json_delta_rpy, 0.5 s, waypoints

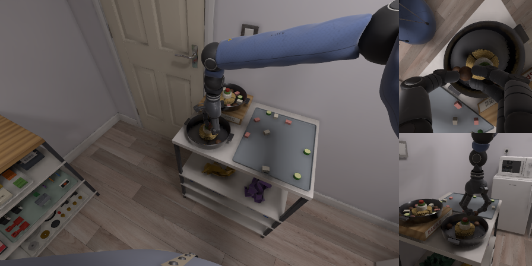R 716 165 104, 0 -1 -100, 83 56 -1, 20, tips 0 -23 159, 15 21 160, -15 19 160. Camera 132 24 736, 63 22 -75, 32 -95 0

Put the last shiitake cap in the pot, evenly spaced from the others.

{"arm": {"position": {"x": 10.7, "y": 101.3, "z": -35.6}, "rotation": {"roll": 0.1, "pitch": -0.2, "yaw": -16.3}, "grip": 0.04, "thumb": {"thumb_x": 0.0, "thumb_y": 2.9, "thumb_z": -1.2}, "index": {"index_x": 0.0, "index_y": -2.0, "index_z": -1.1}, "middle": {"middle_x": 0.0, "middle_y": -1.3, "middle_z": -0.7}}}
